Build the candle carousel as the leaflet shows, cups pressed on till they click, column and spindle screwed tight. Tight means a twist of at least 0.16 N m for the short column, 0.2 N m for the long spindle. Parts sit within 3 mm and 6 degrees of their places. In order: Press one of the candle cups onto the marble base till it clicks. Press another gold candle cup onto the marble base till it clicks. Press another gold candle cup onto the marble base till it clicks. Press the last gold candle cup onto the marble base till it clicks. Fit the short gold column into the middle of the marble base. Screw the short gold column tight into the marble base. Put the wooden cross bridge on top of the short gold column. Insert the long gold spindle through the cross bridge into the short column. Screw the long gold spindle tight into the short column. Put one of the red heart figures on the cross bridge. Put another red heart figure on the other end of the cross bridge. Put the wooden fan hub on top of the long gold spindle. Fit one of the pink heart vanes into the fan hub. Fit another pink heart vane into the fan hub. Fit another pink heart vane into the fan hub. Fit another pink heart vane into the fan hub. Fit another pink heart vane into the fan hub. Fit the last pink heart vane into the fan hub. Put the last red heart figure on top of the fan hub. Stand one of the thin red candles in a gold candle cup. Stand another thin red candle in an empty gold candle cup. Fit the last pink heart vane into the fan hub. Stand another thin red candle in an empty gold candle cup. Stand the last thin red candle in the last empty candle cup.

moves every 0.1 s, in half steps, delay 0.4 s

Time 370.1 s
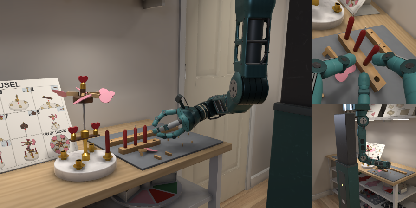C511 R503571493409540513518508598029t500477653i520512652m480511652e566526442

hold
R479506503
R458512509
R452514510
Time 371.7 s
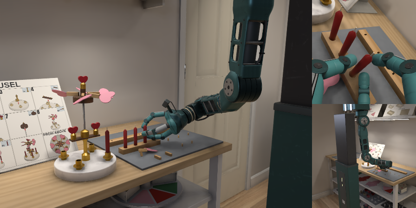C511 R493575499410541515516500599025t500480653i519511652m482510652e564526449

Rt500506496i493496496m506497496
Rt500510495i491494494m509495494
Rt500510495i490494494m510494494
R500498500i492495496
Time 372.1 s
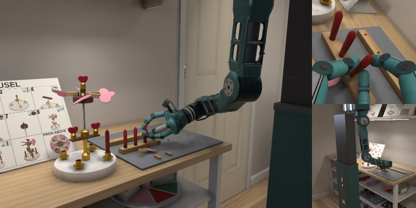C511 R493575499410540515516500599018t500484654i516509653m485509653e564526449

R500486500m508495496
R500474500m508495496
R500466500
R500464500
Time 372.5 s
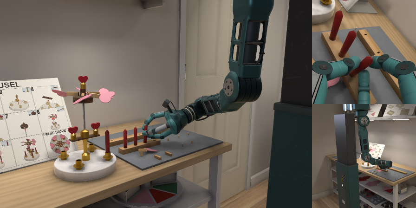C511 R493575499410541515516500599014t500485652i513508651m487508651e564526449

R500476500
hold
hold
Ri493495496m508494496
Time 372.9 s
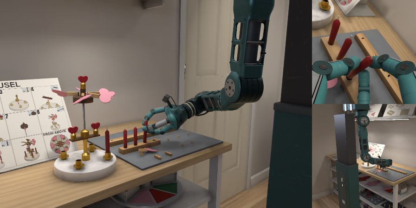C511 R493571499410541515516500599014t500485652i513508651m487508651e565526447

R499498496i493495496m508494496
R499494476496494499500i493495496m507494496
R501488448492486499500i493495497m507494496
R499480421490478497500i494495497m507494496
R491478400488472496500i494495497m507493496
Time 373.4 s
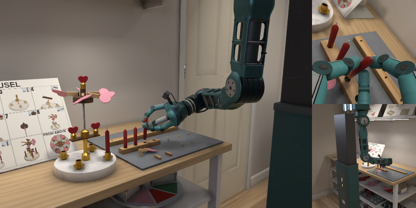C511 R493568499410541515516500599014t500485652i513508651m487508651e565526446

R476478390486472496500i493494496m507493495
R465478384486472498500i493494496m507493495
R455480385488474498500i494494496m507493495
R444484388490478499500i494494497m507493496
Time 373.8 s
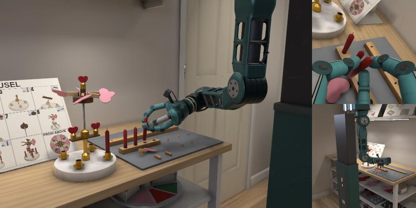C511 R493566491409542507510503599014t500485652i513508651m487508651e566526442

R434488392494482499500i494494497m507493496
R425490401498488500500i494494497m507493496
R412498420508498501500t500510495i494494496m507493495
R405506439518506500500i494494496m507492495
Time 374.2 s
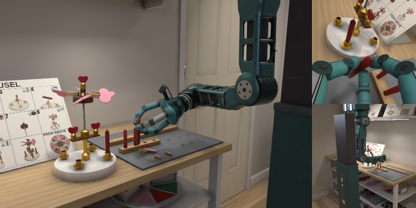C511 R488561467411544486490512599014t500485652i513508651m487508651e571526437

R416508462524508503500i494494497m507492496
R436506481524508505500i494494497m506492496
R462502495516506504500i494494497m506492496
Ri494494496m506492495
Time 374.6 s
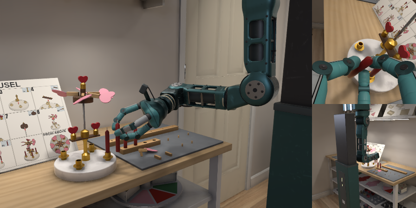C511 R471559443414546477481513597014t500485652i513508652m487508651e573526439

R498498502i494494497m506492496
Ri494494497m506492496
R496500499i495494497m506492496
R478504497i494494497m506492496
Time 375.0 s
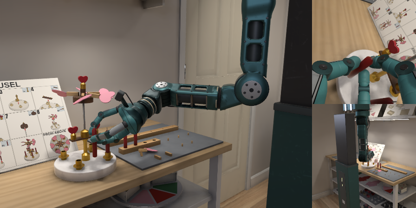C511 R458561438412547488486498599014t500485652i513508652m487508652e569526443

R458506496500500498500i494494497m506492496
R448506495503500496500i495494497m506492496
R450504495i495494496m506492495
R470502496i495494496m506492496
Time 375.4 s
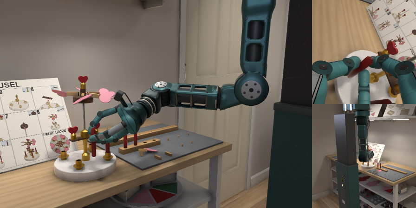C511 R457560438412546489486498599014t500485652i513508652m487508651e568526443

R490500499i495494497m506492496
Ri495494497m506492496
Ri495494497m506492496
Ri495494497m506492496
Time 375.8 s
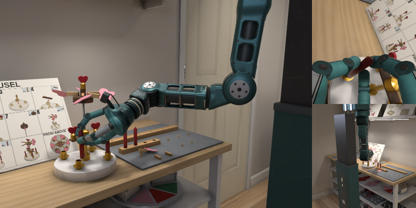C511 R449562437413548489486497599014t500485652i513508652m487508651e559526445

R500506500i495494497m506492496
R502512500i495494497m506492496
R502514500i495494497m506492496
R502512500i495494497m506491496
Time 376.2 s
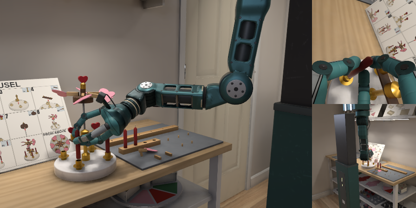C511 R446562436413548489486497599014t500485652i513508651m487508651e558526446

Ri495494497m506491496
R500502500i496494497m506491496
Ri496494497m505491496
Ri496494497m505491495
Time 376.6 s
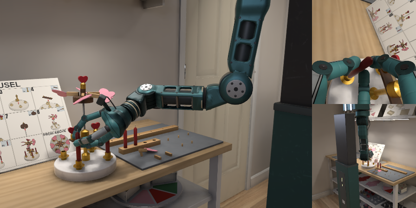C511 R446563436413548489486497599014t500485652i513508651m487508651e558526446

R500502500i496494497m505491495
R500510500i496494498m505491496
R500516500i496494497m505491496
R500512500i496494497m505491496
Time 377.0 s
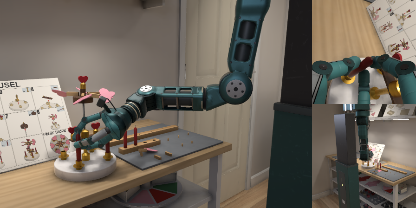C511 R447565436413548489486497599014t500485652i514508651m487507652e558526446

Ri496494497m505491496
Ri496494497m505491496
Ri496493497m505491496
Rt500508497i497495498m504494497
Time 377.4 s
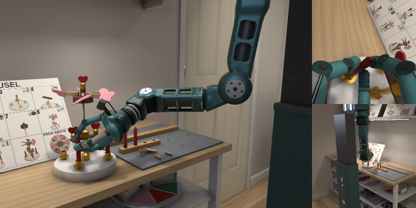C511 R446567436413548489486497599014t500485652i513508651m487508651e558526446

Rt500503499i499498499m501498499
Rt500499500i501500500m499500500
Rt500499500i501501500m499501500
Rt500498500i502501500m498501500
Rt500498499i502501500m498501500
Rt500497499i503502500m497502500
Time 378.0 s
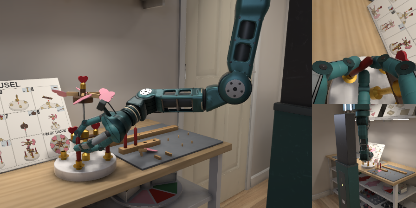C511 R446567436413548489486497599015t500484653i514508651m487508651e558526446

Ri502501500
Rt500498500
Ri501500501m498501501
Rt500499501
hold
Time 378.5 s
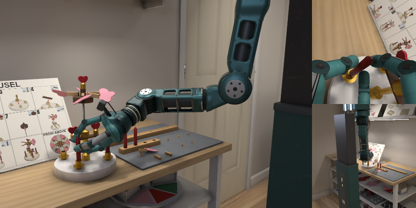C511 R447567436413548489486497599020t500481652i516509651m485509651e558526446

R504500501t500499500i501500500
R522500503
R542500504
R557500498
R562500488
R564500476
R561500470502496500500
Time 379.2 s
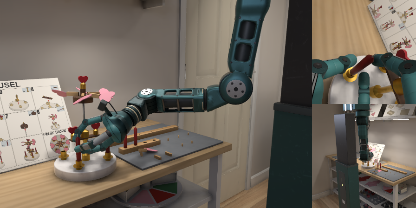C511 R447567436413548489486497599026t500478653i518511652m482511652e559526445

R548502476512482504500
R532502488525466509500
R520502499536456515500
R516500504544452520500
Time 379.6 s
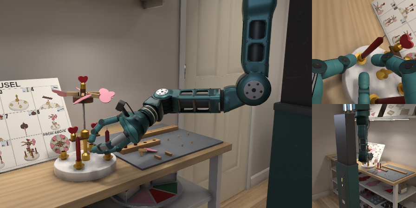C511 R461567435413548489486497599027t500478652i519511652m482511652e572526442

R515500508547450525500
R515498512547452526500
R514498514547452526500
R514496516547452528500
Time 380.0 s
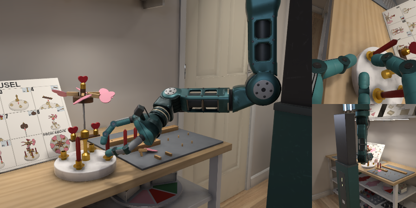C511 R469567431413545479467480592027t500478652i519511652m482511652e575526441

R514496518545452528500
R513496520545450528500
R513496522543450528500
R513496524541448528500
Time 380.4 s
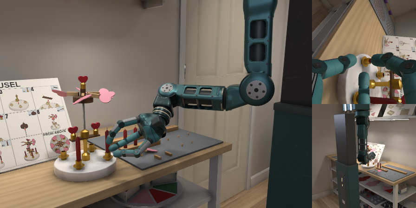C511 R472567433416538462446444563027t500478652i519511652m482511652e572526441

R513494526541446528500
R512494528541446528500
R512494530539446527500
R512494532537444527500
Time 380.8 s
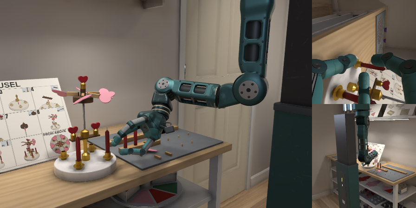C511 R476566437425536444446419521027t500478652i519511652m482511652e568526443

R512494534537442525500
R509494536537444525500
R509492540537442523500
R511492542538442519500
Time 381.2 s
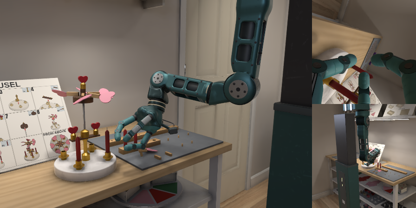C511 R478565441440540430461410482027t500478652i519511652m482511652e562526446

R512492544538442515500
R512492544539440513500
R512492546539440509500
R512494546542440506500
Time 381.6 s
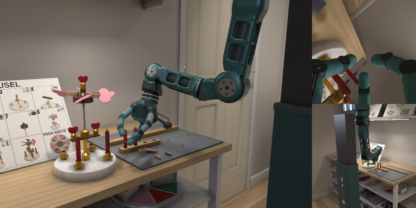C511 R482564450466552422498416446027t500478652i519511652m482511652e556526450

R512494548540440503500
R511496550538438499500
R511504550535440495500
R509514550531448494500
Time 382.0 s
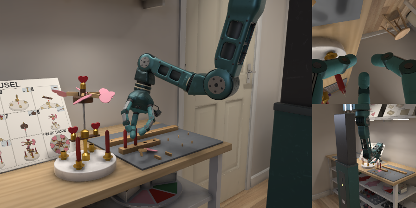C511 R485563460493571430533435431027t500478652i519511652m482511652e549524454

R504534543521466497500
R497552534510484497500
R497558526
R495550522
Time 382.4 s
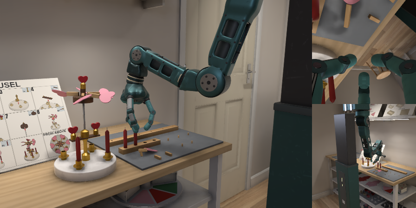C511 R488563471519587455562454437027t500478652i519511652m482511652e544523456

R496530512
hold
hold
R502500498
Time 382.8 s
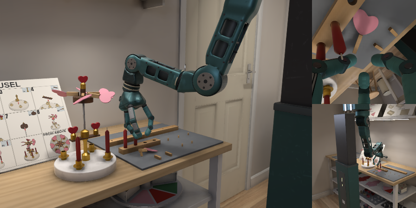C511 R488572479528590467571458444027t500478652i519511652m482511652e542522457

R502504498
R507518495498500500500
R512532489
R514536486498498500500
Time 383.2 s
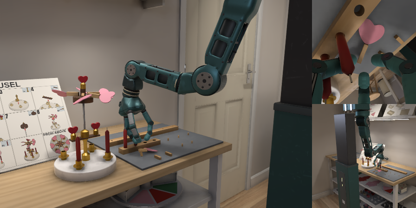C511 R487576480527590467571458444027t500478652i519511652m482511652e542522457

R510530487
R505518493500500500500
hold
hold
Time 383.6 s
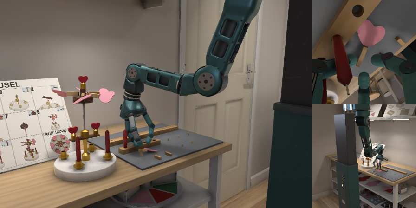C511 R489578480528590467571458444027t500478652i519511652m482511652e543522456

hold
Rt500505500i496498500m504498500
hold
Rt500505500i496498500m504498500
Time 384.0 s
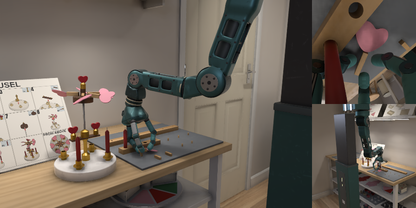C511 R490584478528590466571457444027t500478652i519511652m482511652e545523455

Rt500505500i496498500m504498500
Rt500505500i496498500m504498500
Rt500505500i496498500m504497500
Rt500499500i495497500m501500500
hold
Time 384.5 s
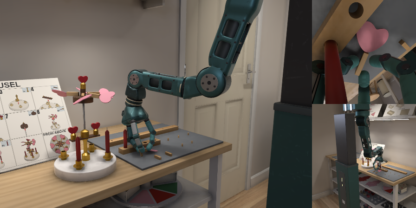C511 R490584478528590467571457444019t500483652i516509652m485509652e545523455

Ri494497499
Ri494496499
Ri494497499
Rt500503499i497498498m502499499
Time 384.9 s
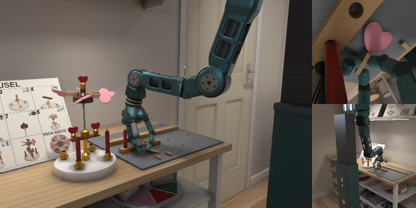C511 R490584478528590467571457444013t500485653i513507653m487507653e545523455

Rt500506497i494497496m506496497
Rt500510496i490494494m510494495
Rt500511495i489494493m510494494
Rm507496496
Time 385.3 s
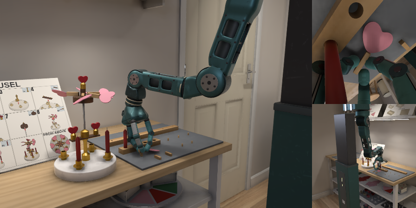C511 R490584478528590467571457444011t500483653i509505654m487507653e545523455

R500492500m505497498
R500480500i491494494m504497498
R500470500
R502464500
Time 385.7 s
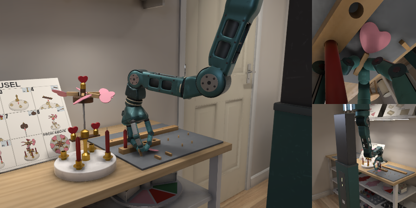C511 R490584478528590466571457444005t500484653i506504652m492504650e545523455

R502470500i492494494
R500484500i492493494
Ri492493494
Ri492493494
